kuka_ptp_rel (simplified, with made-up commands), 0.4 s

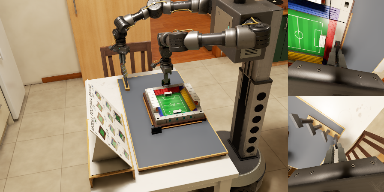R joints 92 18 -129 39 -65 30 -108, 677 -362 182, 0 0 -100, 71 -70 0, 12. L joints 85 -18 -109 75 -72 -1 4, 436 -105 134, 0 0 -100, 1 -100 0, 6. Torso joints 796. Base. Camera 816 1438 1090, -12 -82 -56, -98 19 -6

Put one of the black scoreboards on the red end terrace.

R: PTP_REL {A1 -0.01, A2 -0.04, A3 -0.03, A4 -0.06, A5 0.00, A6 0.04, A7 -0.01}
L: PTP_REL {A1 -0.59, A2 0.38, A3 -0.25, A4 -0.34, A5 0.68, A6 -0.17, A7 -0.69}
L: GRIP(0.0)
